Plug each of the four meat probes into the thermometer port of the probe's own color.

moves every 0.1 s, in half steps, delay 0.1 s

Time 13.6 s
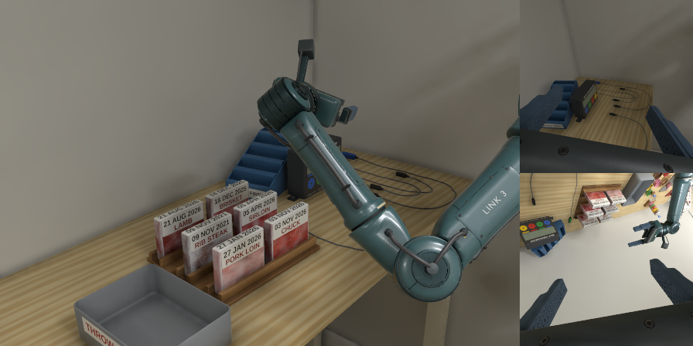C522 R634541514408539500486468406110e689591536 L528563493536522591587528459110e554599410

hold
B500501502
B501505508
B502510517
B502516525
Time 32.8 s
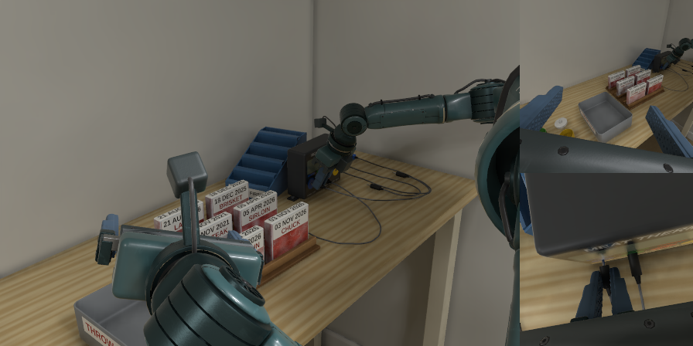C522 R535640573466589529566500575011e627580543 L477563372474522594594528520110e548599321

R481496518
R478496520
R481496518
R482496516
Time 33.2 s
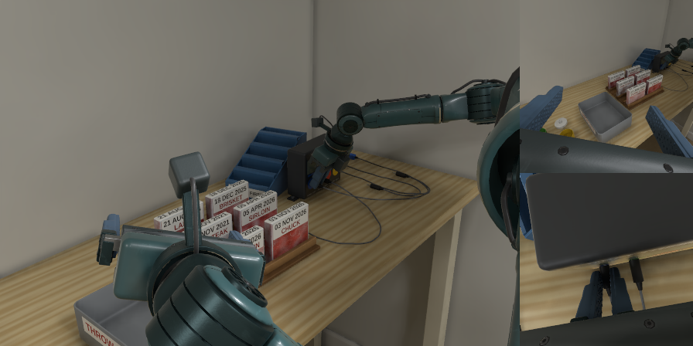C522 R534640574467590529566500575011e624581543 L477562371474522594594528520110e548599321

R492496509
R500496500504500505500
R502496499502500503500
hold
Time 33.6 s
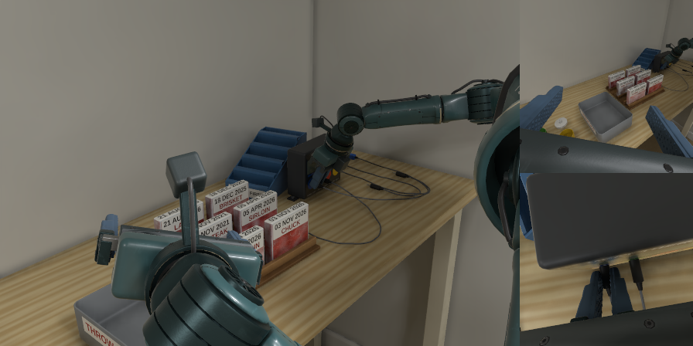C522 R534640574466589530566500575011e625581543 L477563372474522594594528520110e548599321

hold
R502498499500500500500
hold
R502498499
hold
R502498499500500500515
hold
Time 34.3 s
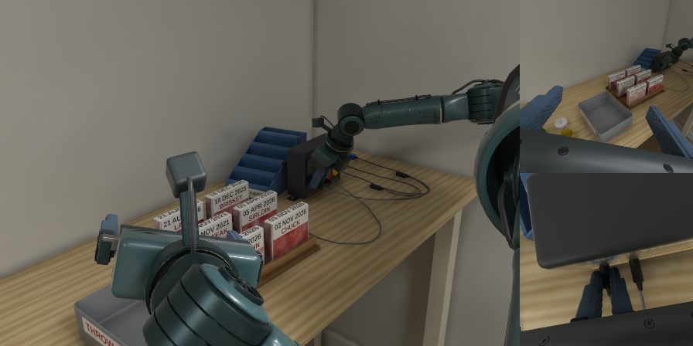C522 R534640574466589530566500575011e625581543 L477563372474522594594528520110e548599321

hold
hold
R506494498
R520472490
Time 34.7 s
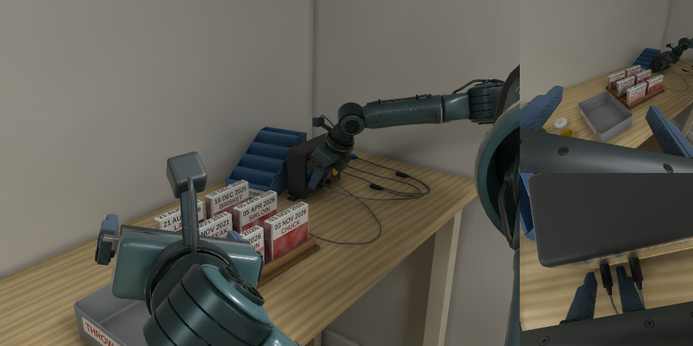C522 R534640574466589530566500575026e625580543 L477563372474522594594528520110e548599321

R543456490
R570462499501500502500
R590476511
R598490522
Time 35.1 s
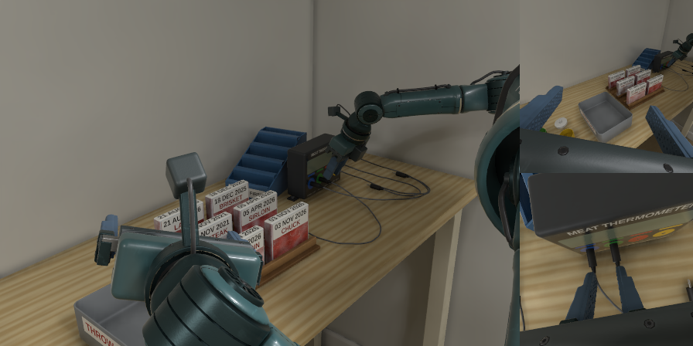C522 R546632573465589531566500575026e636577546 L477563372474522594594528520110e548599321

R600500528
R600502528500500500500
R596508529
R584524531
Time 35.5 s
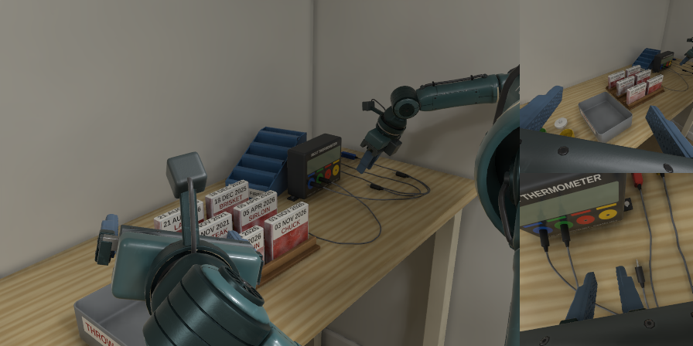C522 R568632579465588531566500575026e656570546 L477563372474522594594528520110e548599321

R562540528
R529552521
R503548513
R495528504
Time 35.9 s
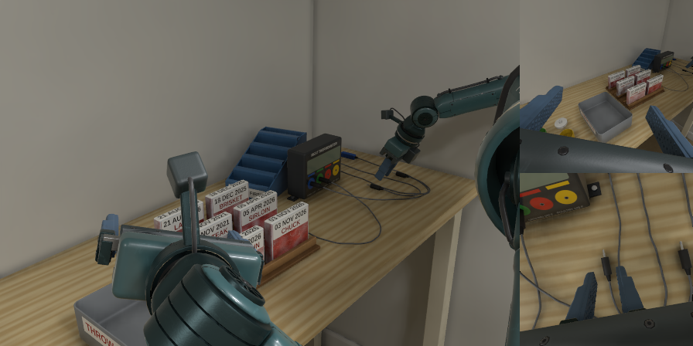C522 R578641584465588531566500575026e665567544 L477563372474522594594528520110e548599321

R497506500501500502500
hold
hold
hold
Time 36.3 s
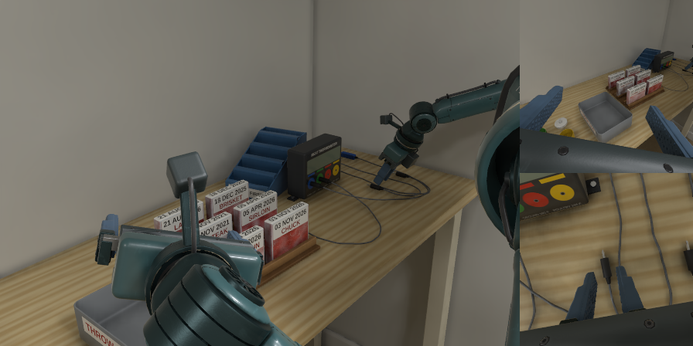C522 R578643584464588531566500575026e664568544 L477563372474522594594528520110e548599321

hold
R498500501
hold
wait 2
R494514505500502500491
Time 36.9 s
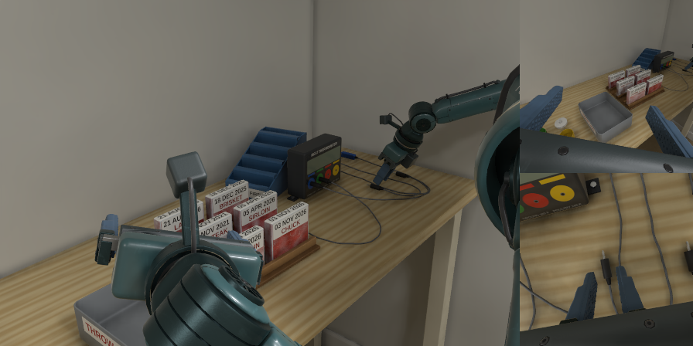C522 R578643584464588531566500575026e663568544 L477563372474522594594528520110e548599321

R489528509
R489530509
R491524507
R495514504
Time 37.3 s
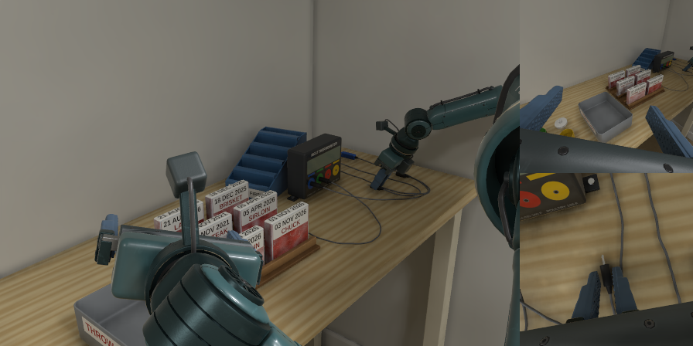C522 R575648586464588531567500575017e660571544 L477563372474522594594528520110e548599321

R498506501
hold
hold
R498506501500500500482
hold
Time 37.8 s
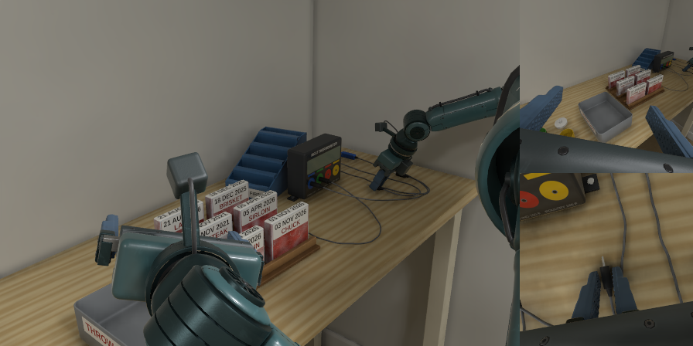C522 R575648586465588532567500575017e659572544 L477563371474522594594528520110e548599321

hold
hold
R496490498
R492462499
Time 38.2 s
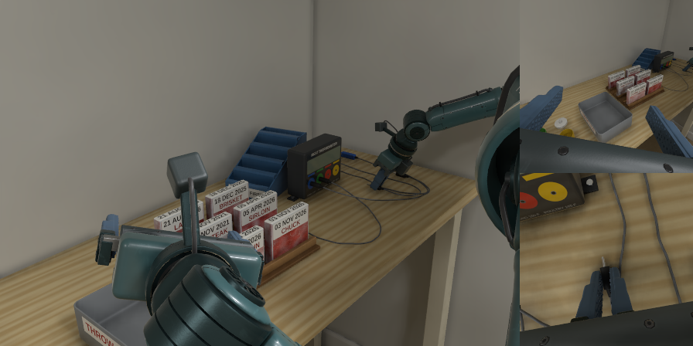C522 R575648587465588532567499574011e659572544 L477563372474522594594528520110e548599321

R477438503
R457430503500498500500
R439454507
R431490515
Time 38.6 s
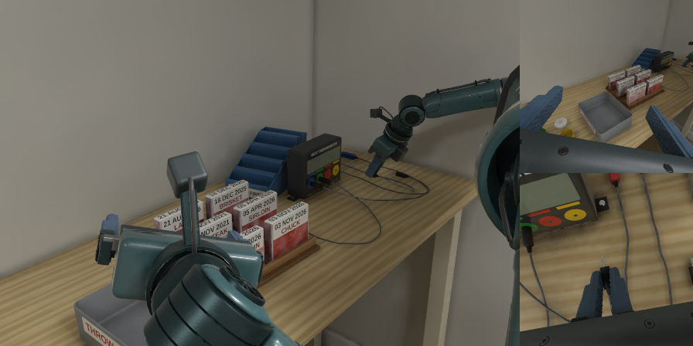C522 R568636587464588531566500575011e655571546 L477563372474522594594528520110e548599321

R439518519
R458526520
R477520516
hold
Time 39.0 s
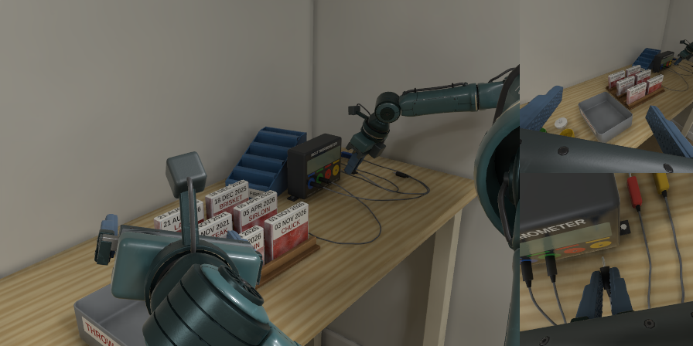C522 R557638591465588531566500575011e645576546 L477563372474522594594528520110e548599321

R498502501
hold
hold
R497502502
R495504506
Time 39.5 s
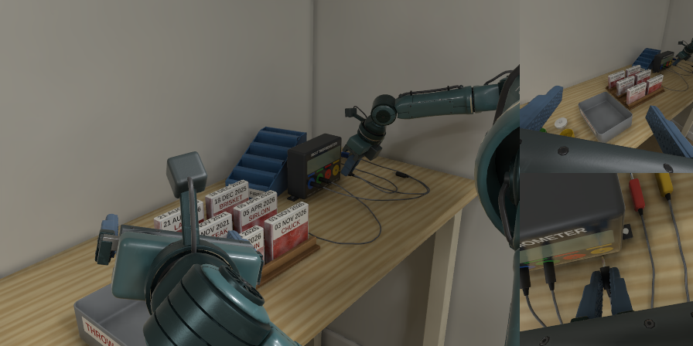C522 R556640592464588531566500575011e643576546 L477563372474522594594528520110e548599321

R492502509
R492500509
R487500510
R486500511
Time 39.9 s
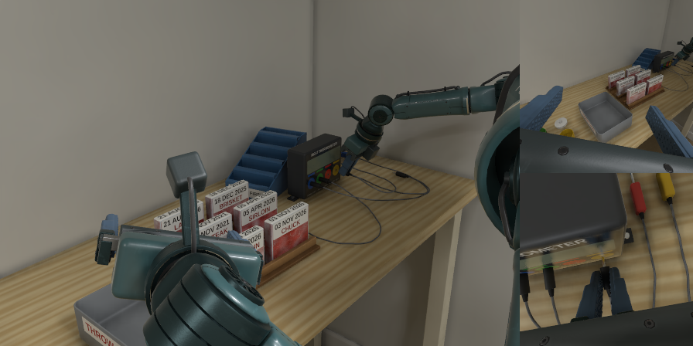C522 R555640593465588531566500575011e640577546 L477563372474522594594528520110e548599321

R482500516
R479498516e480496500
R479498519504500505500
R474498522
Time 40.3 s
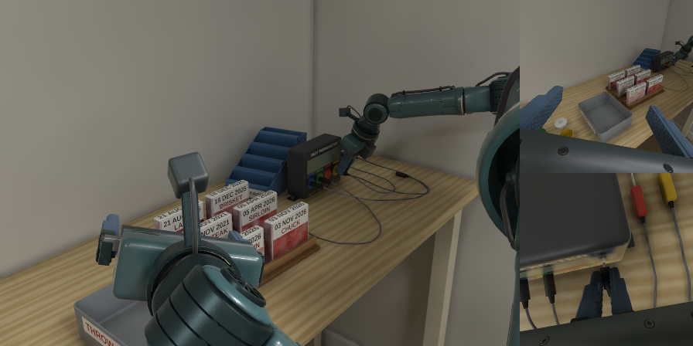C522 R553640595466589530566500575011e637577546 L477563371474522594594528520110e548599321

R474498522
hold
R491502507504500505500
R502502499
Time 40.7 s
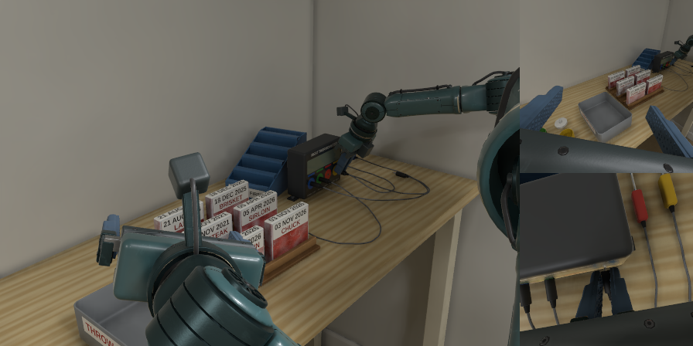C522 R552640596466589530566500575011e636577546 L477563371474522594594528520110e548599321

R502502496502500503500
hold
hold
hold
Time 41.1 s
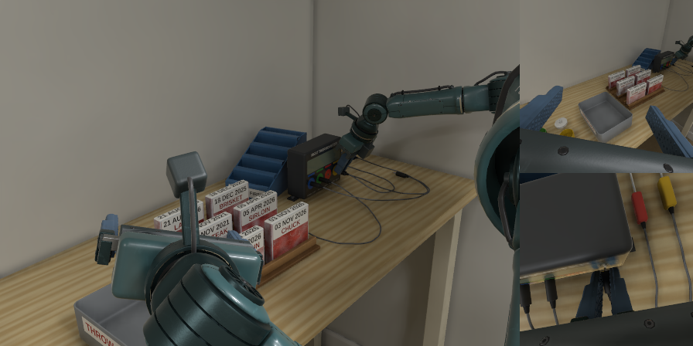C522 R552640596464588532566500575011e638577546 L477563372474522594594528520110e548599321

R500502497499500498510
R500502497499500498508
hold
hold
R503500498
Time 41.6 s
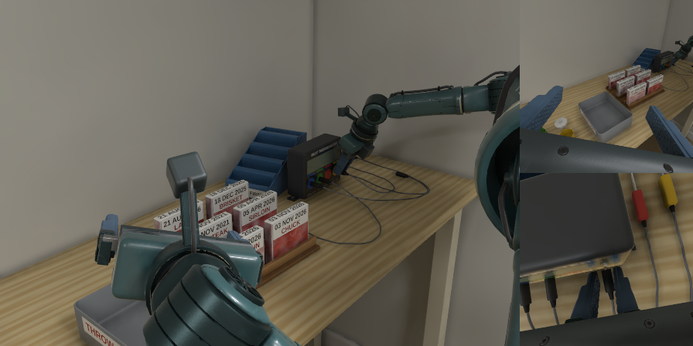C522 R552640595465588531566500575019e637577546 L477563372474522594594528520110e548599321

R514502489
R526506478
R527508476
R524506482
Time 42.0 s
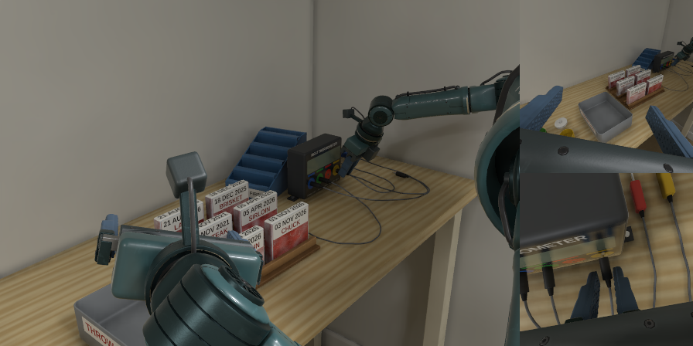C522 R556641592465588532566500575019e641576546 L477563372474522594594528520110e548599321

R514504489
hold
hold
hold
R500498500500500500481
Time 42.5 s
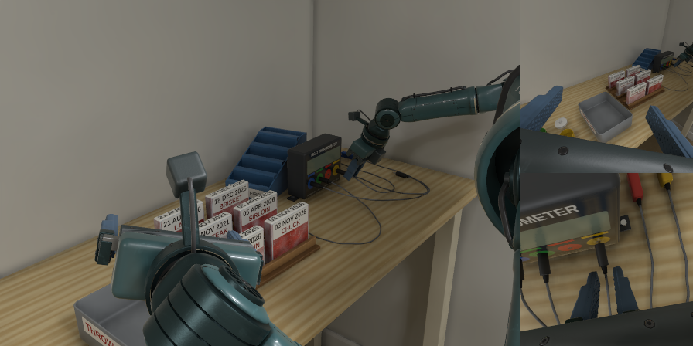C522 R558642590465588531566500575019e645576546 L477563372474522594594528520110e548599321

hold
R500500500
hold
hold
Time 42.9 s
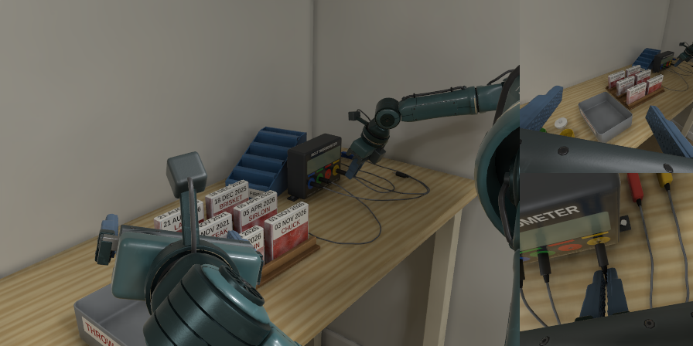C522 R558641590465588532566500575005e645576546 L477563372474522594594528520110e548599321

hold
R497500502
R492500506
R487500510501500502500
R484500515
R478500520
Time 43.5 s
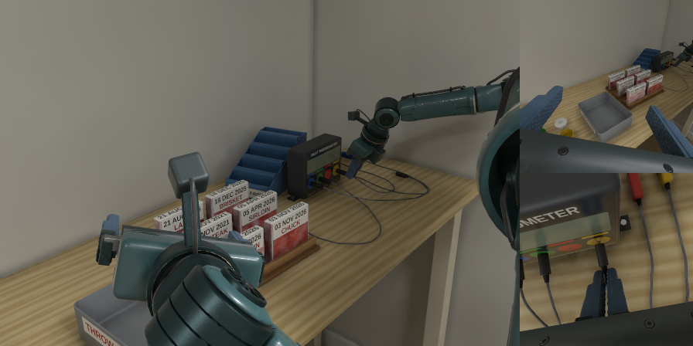C522 R558641590466589531566500575005e645576546 L477562371474522594594528520110e548599321

R473500524504500505500
R468500530506500508500
R461500535
R461500535
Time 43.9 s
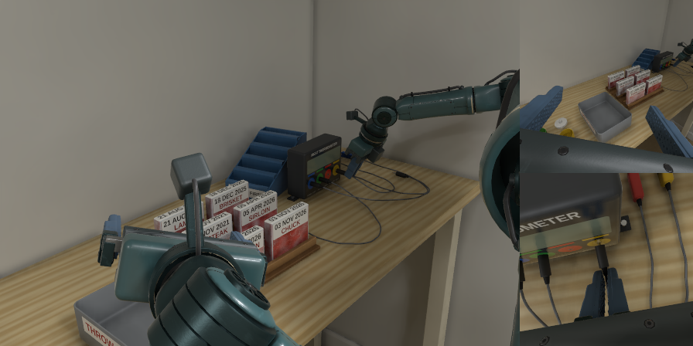C522 R558641590467589530566500575007e643577546 L478562371474522594594528520110e548599321

R463502534
R472502526
R487502513506500508500
R494502505
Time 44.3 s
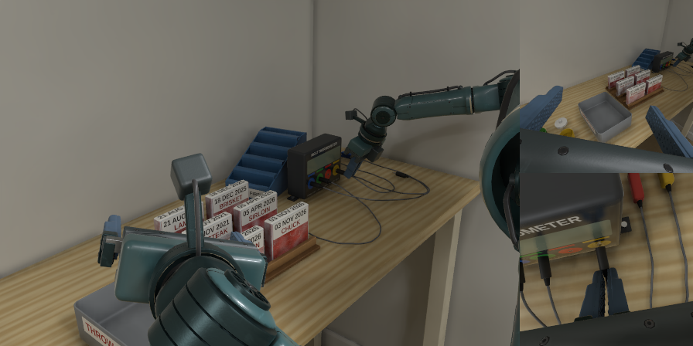C522 R558641591467589530566499575006e642577546 L477562371474522594594528520110e548599321

hold
hold
R492500503
R495498504
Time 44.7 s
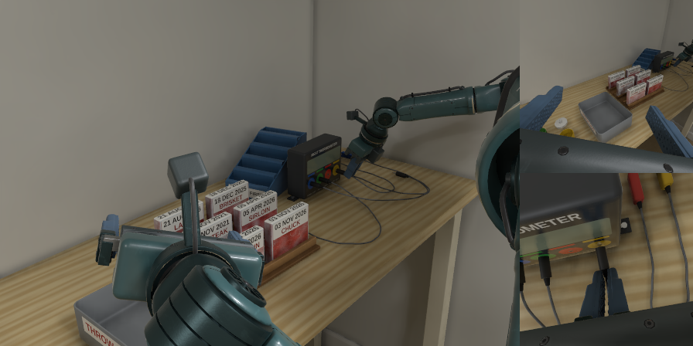C522 R558641591465588531566499575006e644576546 L477563371474522594594528520110e548599321

R491498507
R484496512
R478496517502500503500
R474496522
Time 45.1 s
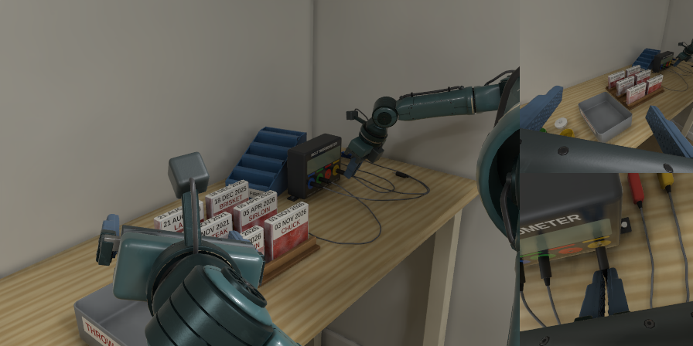C522 R558641590466589530566499575006e643577546 L477562371474522594594528520110e548599321

R470496526
R468496530507500509500
R465496533
R463496534
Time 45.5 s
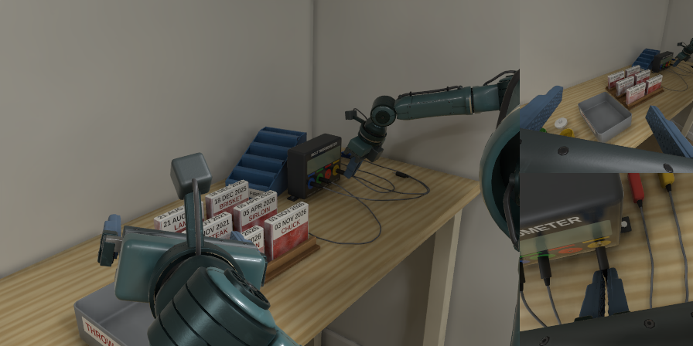C522 R558641591467590530566499575006e642577546 L478562371474522594594528520110e548599321

hold
hold
R471498525509500511500
R482500516507500509500
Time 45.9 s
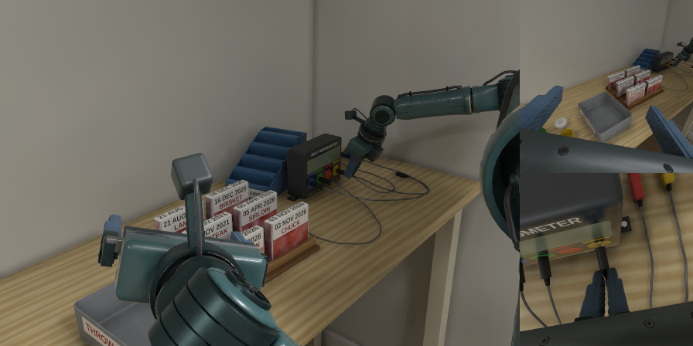C522 R558641591468590529566499575006e641577546 L478562371474522594594528520110e548599321

R491502507
R498502501504500505500
R499504498
hold
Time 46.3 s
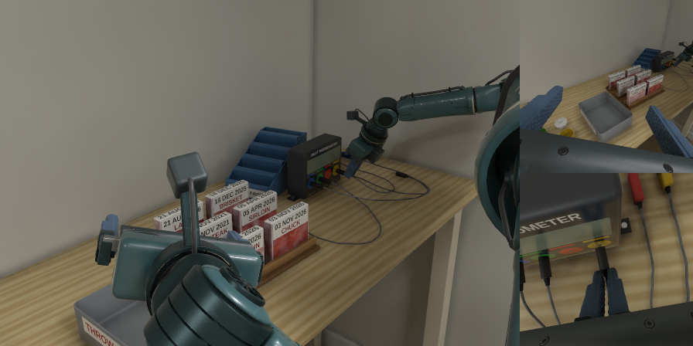C522 R558641591465588532566499575006e645576546 L477563372474522594594528520110e548599321

hold
R499502498498500501513
hold
hold
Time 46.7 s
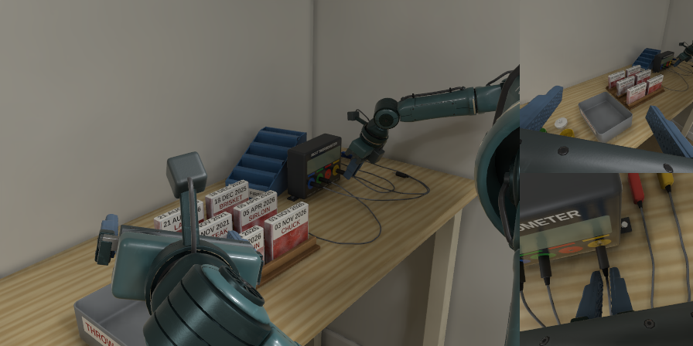C522 R558642590464588531566500575019e645576546 L477563372474522594594528520110e548599321

hold
R498500501
R490502510
R481502518501500502500
R476502518502498503500
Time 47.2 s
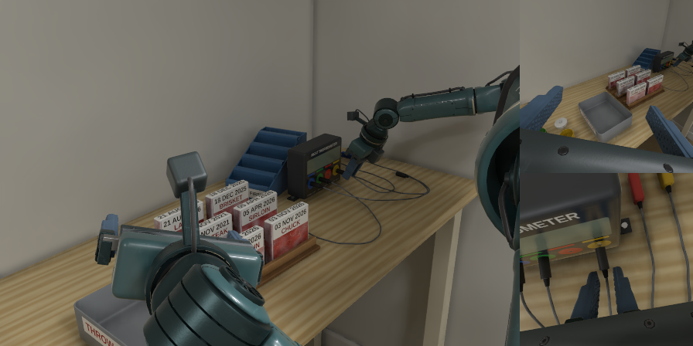C522 R557642591465588531566500575019e644577546 L477563372474522594594528520110e548599321

R481502515502498503500
R491500507
R498500504
hold
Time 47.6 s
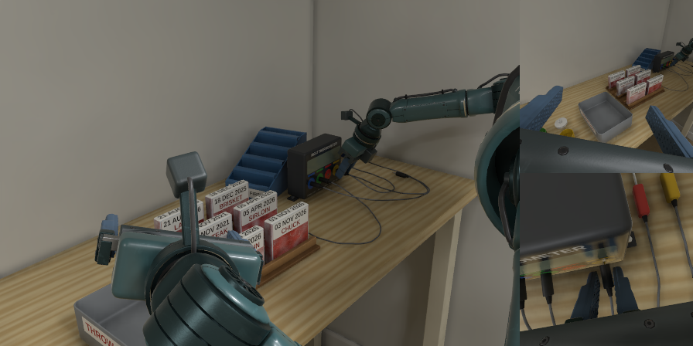C522 R553642594463587532566500575019e640578545 L477563372474522594594528520110e548599321

hold
R500500500500500500481
hold
hold
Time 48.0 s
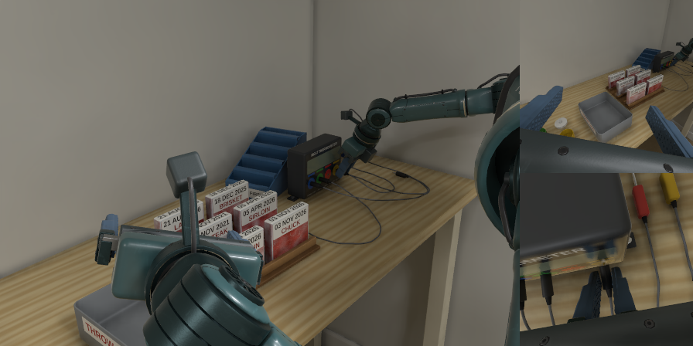C522 R553642595463587532566500575013e640578545 L477563372474522594594528520110e548599321

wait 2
R502500496
R505500494
R511500489
R516500485
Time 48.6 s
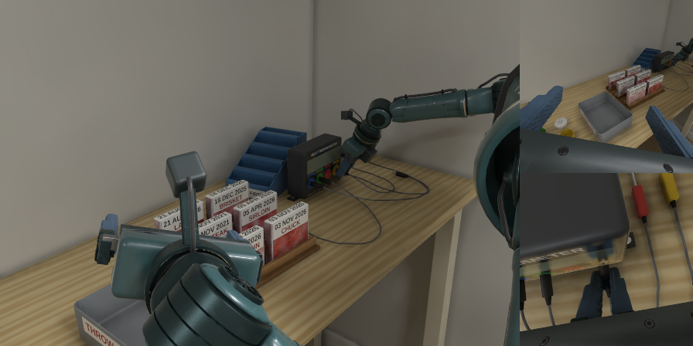C522 R553642595463587532566500575011e640578545 L477563372474522594594528520110e548599321

R520498480498500497500
R524498476494500492500
R518496484
hold
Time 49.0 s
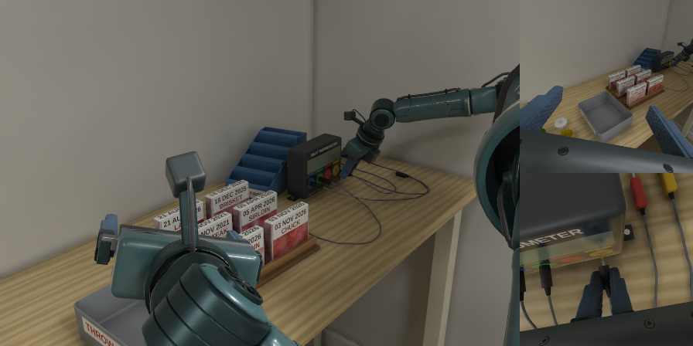C522 R557641591465588531566500575011e643577546 L477563371474522594594528520110e548599321

hold
R500500500
hold
R495500504499500498500
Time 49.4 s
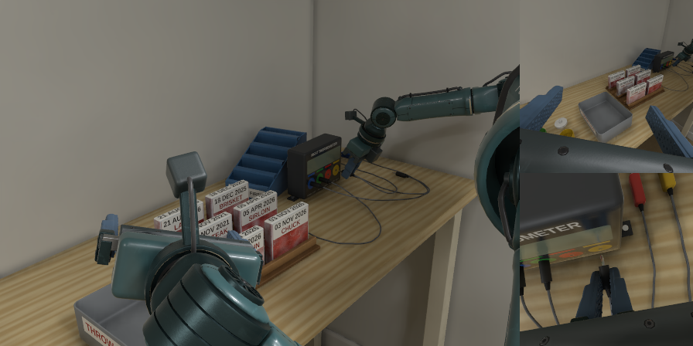C522 R557641591465589530566500575011e643577546 L477563372474522594594528520110e548599321

R493500508
R491498507
R489498509
R487500510
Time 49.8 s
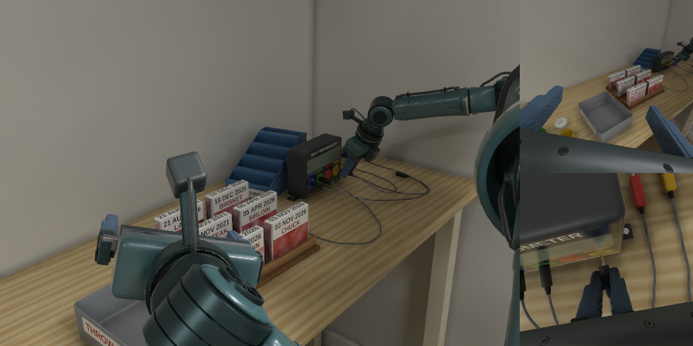C522 R555641593466589530566500575011e641577546 L477563372474522594594528520110e548599321

R485498514
R483498513
R481498515502500503500
R479498519
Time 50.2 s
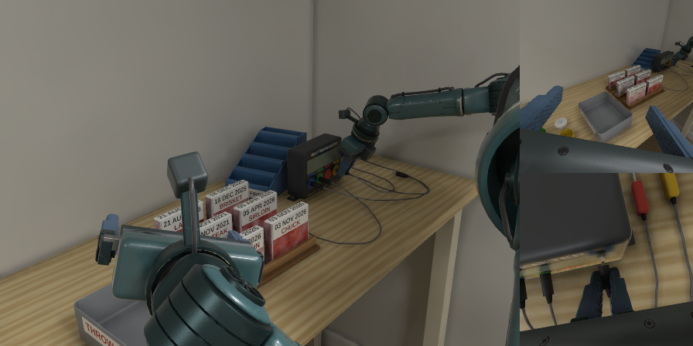C522 R553642594467590529566500575011e637578545 L477563372474522594594528520110e548599321

R474498522
R479498519504500505500
hold
R489496509504500505500
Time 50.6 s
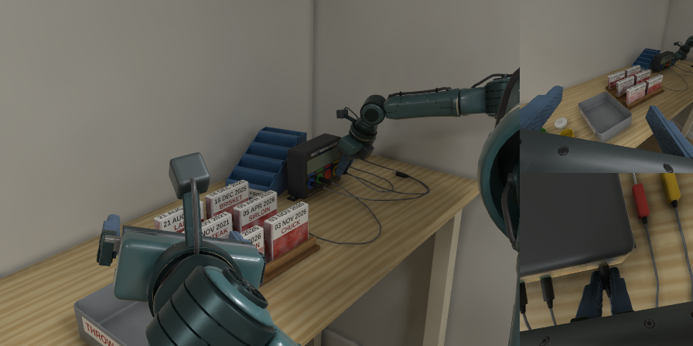C522 R552642595467590529566500575011e635578545 L477562371474522594594528520110e548599321

R498496501502500503500
R499496498
R499496498
hold
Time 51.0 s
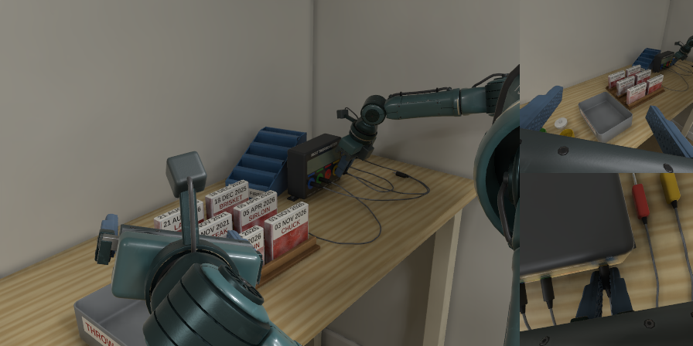C522 R552642595466589529566500575011e636578545 L477563372474522594594528520110e548599321

hold
R499496498501498502516
hold
hold
hold
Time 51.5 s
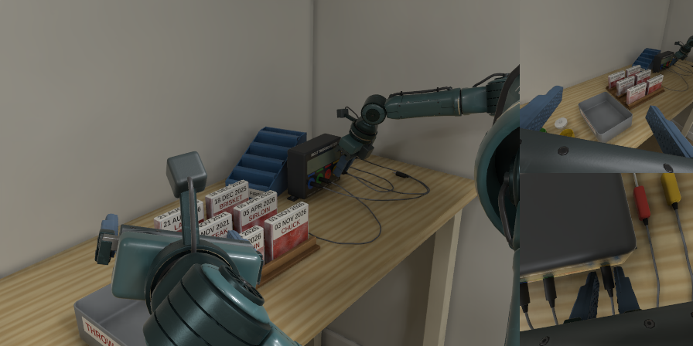C522 R552641595466589530566500575025e637578545 L477563372474522594594528520110e548599321

R503500500
R514478492
R532456486
R562454495500504500500e569462507
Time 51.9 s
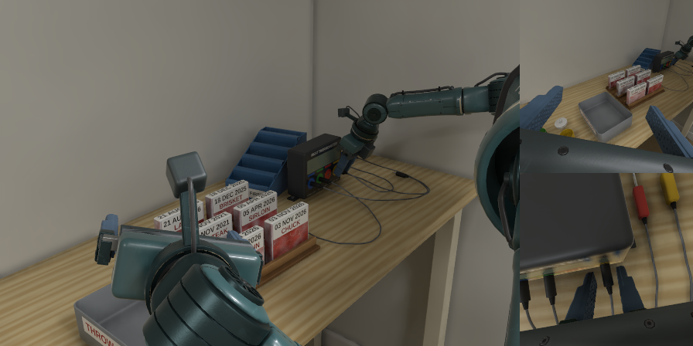C522 R554638594466589530566500575027e642575546 L477563372474522594594528520110e548599321

R588468505500506503500
R601486516500506503500
R604496523501506502500
R605500525501506502500
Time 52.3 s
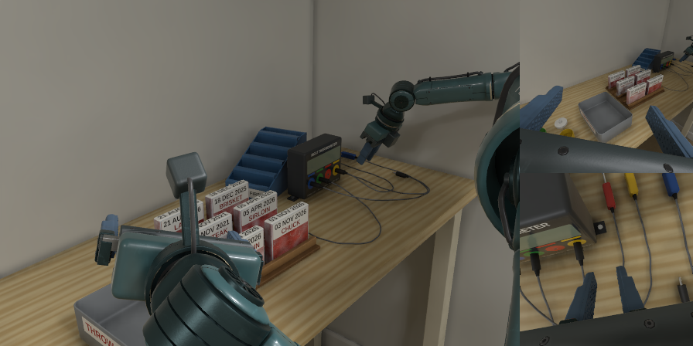C522 R571632595466588531568501573027e656569546 L477563372474522594594528520110e548599321

R605504525501506502500
R596516527
R582532528500504500500
R546546523
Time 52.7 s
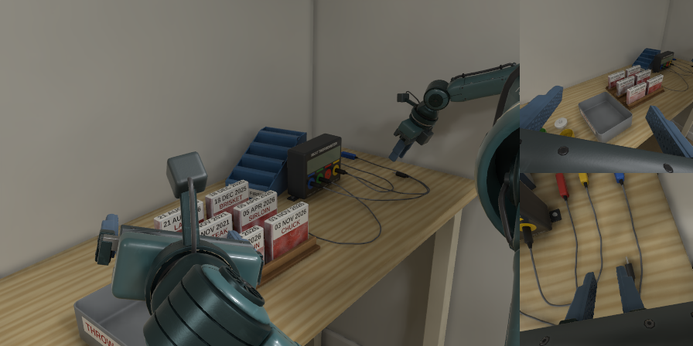C522 R593633600466588534571501570027e671561542 L477563372474522594594528520110e548599321

R512552516
R498536507
hold
R500500500
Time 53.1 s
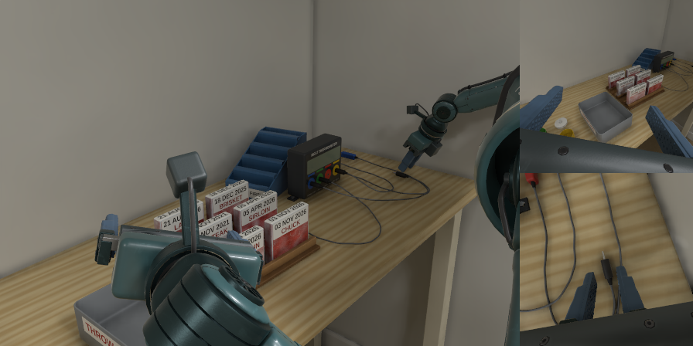C522 R599643604466588534572501569027e670563542 L477563372474522594594528520110e548599321

hold
R498502501500500500489
R494514505
R490524510
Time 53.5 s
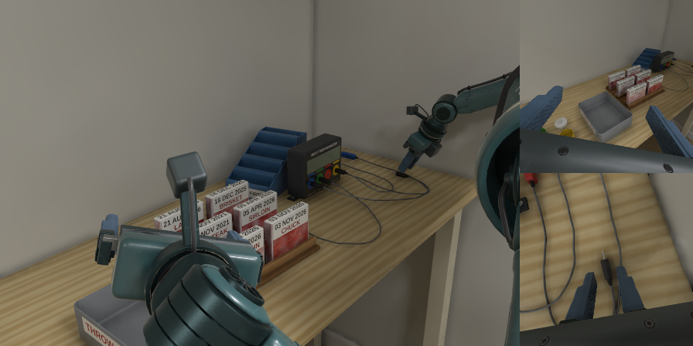C522 R599643604466588534572501569019e669564543 L477563372474522594594528520110e548599321

R490526510502500499500
R492522509
R495512504
hold
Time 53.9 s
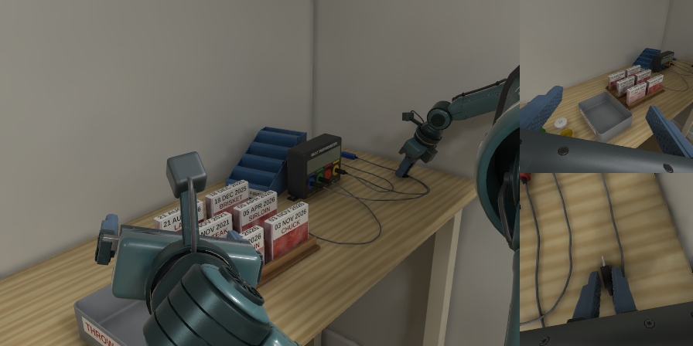C522 R597648606467588535572500569016e666568543 L477563372474522594594528520110e548599321

hold
R500500500500500500484
hold
hold
